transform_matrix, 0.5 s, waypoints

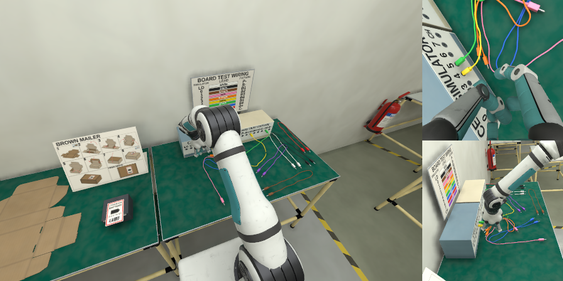R 708 -42 995, 12 -41 -91, 5 91 -40, 39, tips 0 28 99, 18 -6 146, 16 22 109, -16 22 108, -17 -6 146. Base. Camera 21 161 1731, 69 -24 -68, -32 -95 0
matrix: -0.992 0.053 0.116 0.708 0.002 0.914 -0.405 -0.042 -0.127 -0.402 -0.907 0.995; gripper: 0.039; thumb: 0.000 0.028 0.099; index: 0.018 -0.006 0.146; middle: 0.016 0.022 0.109; ring: -0.016 0.022 0.108; little: -0.017 -0.006 0.146
base: 0.000 0.000 0.000

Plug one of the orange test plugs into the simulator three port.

matrix: -0.945 -0.195 0.261 0.740 -0.296 0.849 -0.438 -0.052 -0.136 -0.492 -0.860 0.902; thumb: 0.000 0.029 0.100; little: -0.018 -0.005 0.146
